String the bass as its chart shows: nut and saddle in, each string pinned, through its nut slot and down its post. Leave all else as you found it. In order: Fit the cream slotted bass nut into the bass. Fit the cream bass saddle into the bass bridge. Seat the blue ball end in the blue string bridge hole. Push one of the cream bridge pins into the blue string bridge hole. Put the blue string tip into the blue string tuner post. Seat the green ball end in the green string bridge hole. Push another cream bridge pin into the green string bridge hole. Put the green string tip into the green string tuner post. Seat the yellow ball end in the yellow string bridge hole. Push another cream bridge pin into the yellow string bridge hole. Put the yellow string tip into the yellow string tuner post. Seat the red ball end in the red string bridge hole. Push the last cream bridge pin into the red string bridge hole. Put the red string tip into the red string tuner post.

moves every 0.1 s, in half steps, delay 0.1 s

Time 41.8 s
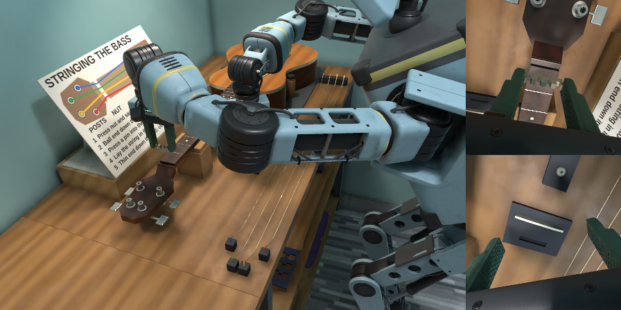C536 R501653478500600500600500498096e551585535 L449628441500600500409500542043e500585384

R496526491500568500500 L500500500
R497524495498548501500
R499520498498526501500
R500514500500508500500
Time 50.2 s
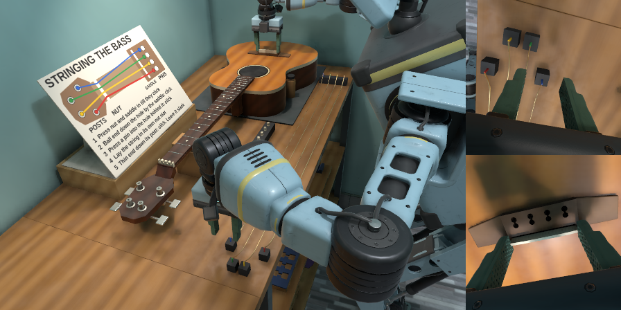C536 R525637616499600500591500459075e600585594 L486652390499600498409500541040e536599332

R500508500
R500510500
R500512500
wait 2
R500504500
R500500500
R500498500
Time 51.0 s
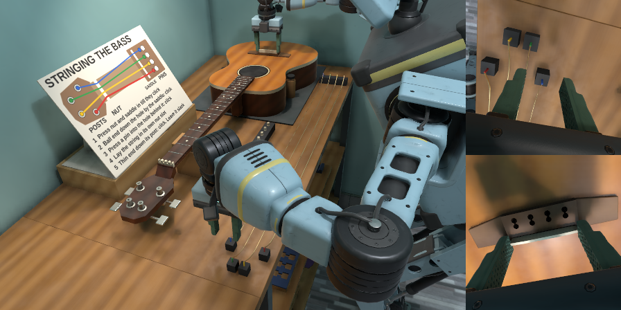C536 R525637616500600500591500459075e600585594 L486652390499600498409500541040e536599332

hold
R500500500
R500502500
R501504502
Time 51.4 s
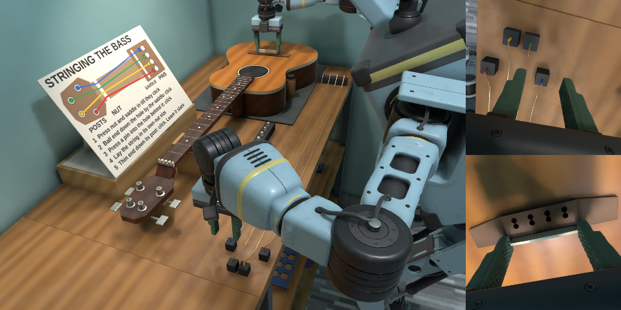C536 R525637616500600500591500459075e600585594 L486652390499600498409500541040e536599332

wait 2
R501500502
R501502502
R500504500
R500506500
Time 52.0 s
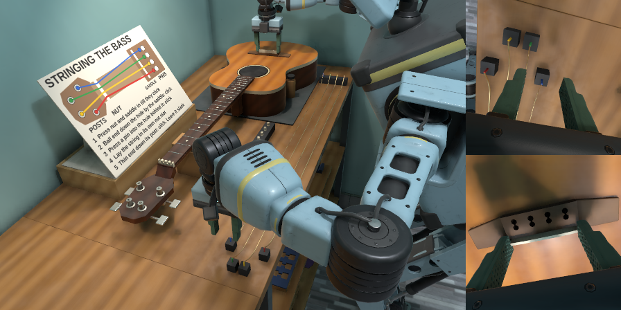C536 R525637616500600500591500459075e600585594 L486652390499600498409500541040e536599332

R500506500
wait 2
R500510500
R500518500
R500522500
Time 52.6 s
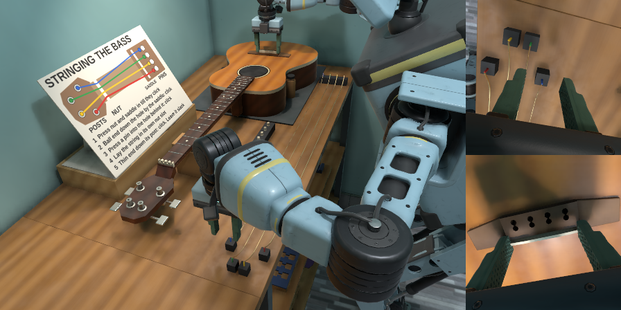C536 R525638616499600500591501459075e600586594 L486652390499600498409500541040e536599332

R500524500
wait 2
R500514500
R500504500
R500498500
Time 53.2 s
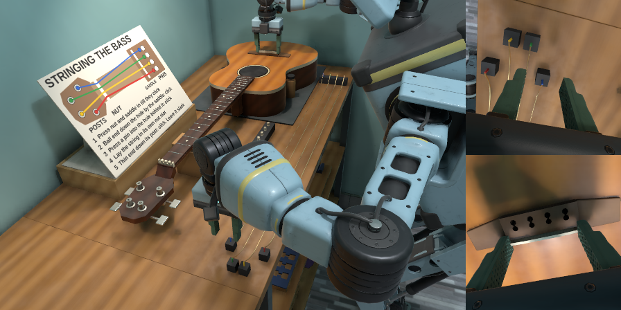C536 R525638616500600500591500459075e600586594 L486652390499600498409500541040e536599332

R500494500
R500492500
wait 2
R500492500500500500515 L502500499
hold
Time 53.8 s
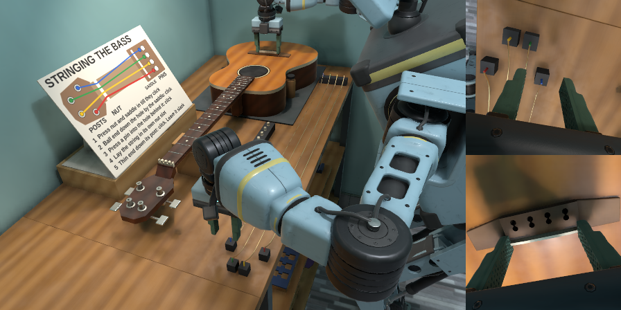C536 R525637617500600500591500459083e600585594 L486651390499600498409500541040e536599332

hold
hold
R500494500
R500478500
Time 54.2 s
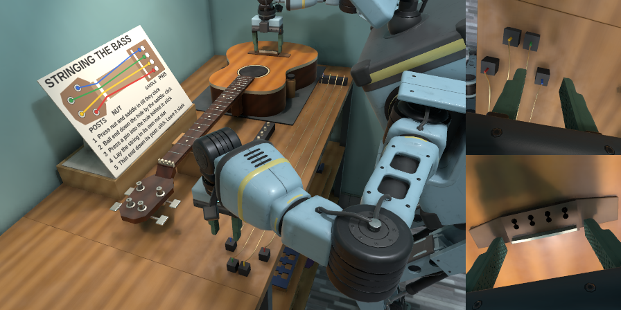C536 R525637616500600500591500459090e600585594 L486652390499600498409500541040e537599332

R512466497
R531464490e533478509
R556474483500500500460
R580490477500500500460
